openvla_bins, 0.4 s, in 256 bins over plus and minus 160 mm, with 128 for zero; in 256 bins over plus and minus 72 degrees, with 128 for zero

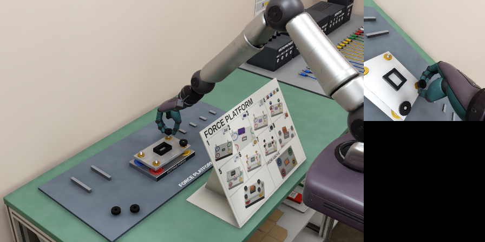R -44 30 1585, -1 85 53, -87 -27 40, 20, tips 15 29 124, 23 65 125, 7 63 125, -10 43 56, -22 42 51. Base. Camera 951, 1 -85 -53

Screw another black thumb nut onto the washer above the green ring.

128 133 131 128 128 128 15 127 127 128 128 128 128 128 128 128 128 128 128 128 128 128 128 128 128
